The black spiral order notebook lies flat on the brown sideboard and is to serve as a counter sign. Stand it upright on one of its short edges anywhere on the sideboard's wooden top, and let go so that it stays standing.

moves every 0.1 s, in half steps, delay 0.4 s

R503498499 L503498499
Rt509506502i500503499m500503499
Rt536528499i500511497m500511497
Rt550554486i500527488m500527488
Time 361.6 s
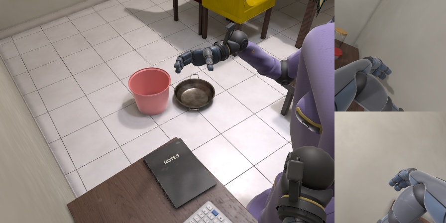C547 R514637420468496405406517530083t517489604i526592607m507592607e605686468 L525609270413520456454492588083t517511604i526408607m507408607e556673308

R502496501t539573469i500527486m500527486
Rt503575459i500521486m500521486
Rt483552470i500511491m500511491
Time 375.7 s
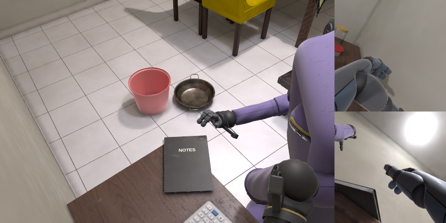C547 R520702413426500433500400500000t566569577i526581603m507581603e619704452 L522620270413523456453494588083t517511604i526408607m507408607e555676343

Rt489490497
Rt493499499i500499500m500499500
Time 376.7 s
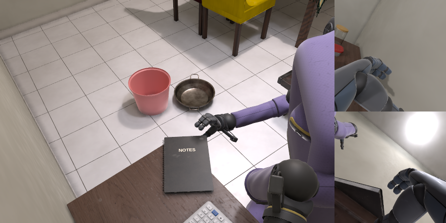C547 R518702408424500435500400500060t517505606i526580606m507580606e617704450 L522620270413523455453494588083t517511604i526408607m507408607e555676343

R494498489i500496500m500496500
Rt500503499i500497499
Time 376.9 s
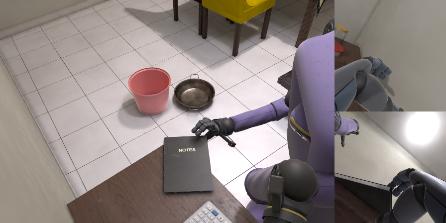C547 R515702402423500436500400500042t517513606i526571607m507571607e613704445 L522620270413523456453494588083t517511604i526408607m507408607e555676343

Rt501511498i500491498m500495499
R502496501t500504499i500496499m500498499
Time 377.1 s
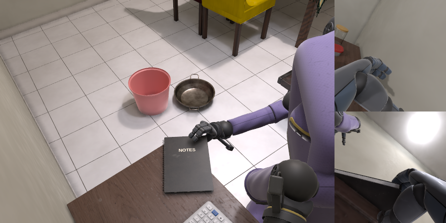C547 R513702399423500436500400500034t517516606i526566607m507566607e612704444 L522620270413523456453494588083t517511604i526408607m507408607e555676343

Rt500498500i500501500m500501500
Rt499495501
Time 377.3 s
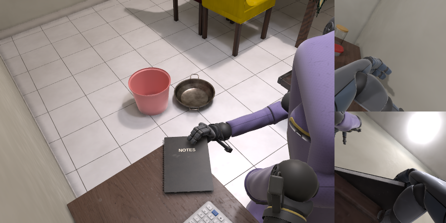C547 R512702398423500436500400500030t517517606i526563607m507563607e611703443 L522620270413523456453494588083t517511604i526408607m507408607e555676343

hold
R502498501
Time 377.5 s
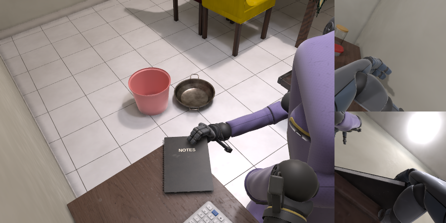C547 R512702398423500436500400500024t517520605i526561606m507561606e611703443 L522620270413523456453494588083t517511604i526408607m507408607e555676343

hold
hold
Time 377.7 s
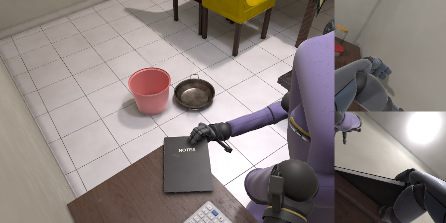C547 R512702398423500436500400500021t517522605i526559606m507559606e611703443 L522620270413523456453494588083t517511604i526408607m507408607e555676343

Rt500502500
Rt500506500i500496500m500496500
hold
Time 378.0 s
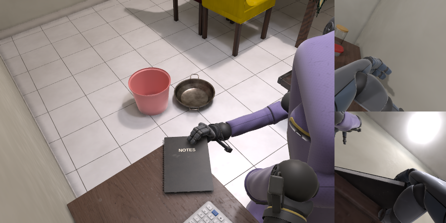C547 R512702398423500436500400500027t517519606i526561606m507561606e611703443 L522620270413523456453494588083t517511604i526408607m507408607e555676343

Rt500505500i500496500m500496500
Rt500504500i500496500m500496500
Rt500504500i500496500m500496500
Rt500504500i500496500m500501500
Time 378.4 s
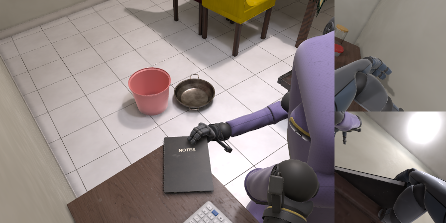C547 R512702398423500436500400500022t517522606i526560606m507560606e611703443 L522620270413523456453494588083t517511604i526408607m507408607e555676343

R502498501t500504500i500501500
Rt500504500
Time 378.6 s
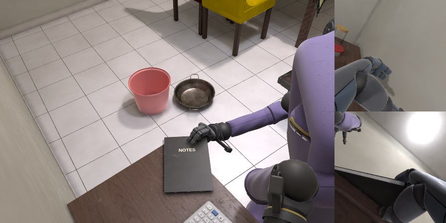C547 R512702398423500436500400500017t517525606i526557606m507557606e611703443 L522620270413523456453494588083t517511604i526408607m507408607e555676343

Rt500504500m500501500
Rt500504500
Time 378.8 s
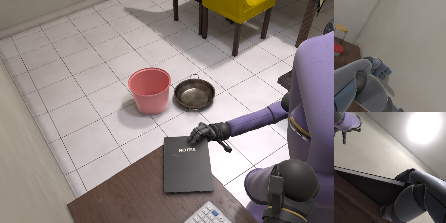C547 R512702398423500436500400500013t517527606i526556606m507556606e611703443 L522620270413523456453494588083t517511604i526408607m507408607e555676343

Rt501507497i500494498m500497499
Rt502519491i500486494m500492497
